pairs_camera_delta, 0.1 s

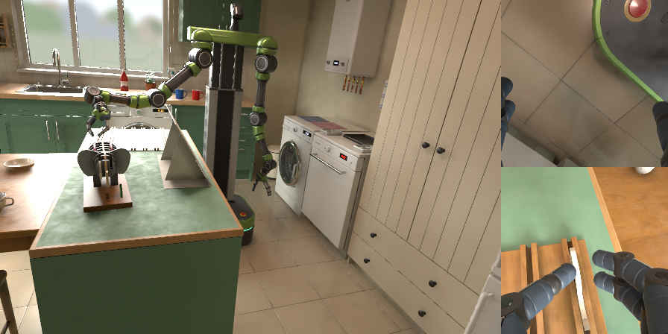R -792 -172 1621, -5 90 -42, -95 -17 -25, 15, tips 0 -17 146, 12 16 146, -12 16 146. L 83 187 2396, -2 96 29, -81 -18 55, 126, tips 0 75 145, 12 -74 147, -12 -74 147. Base. Camera 1427, 9 -93 -34

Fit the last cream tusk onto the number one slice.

R: position x=+5 y=+6 z=+4 rotation rx=+0.2 ry=-0.6 rz=-1.2 grip=+1 thumb thumb_x=+0 thumb_y=+0 thumb_z=+0 index index_x=+0 index_y=+0 index_z=+0 middle middle_x=+0 middle_y=+0 middle_z=+0 | L: position x=+0 y=+0 z=+0 | base forward=+0 left=+0 turn_left=+0.0
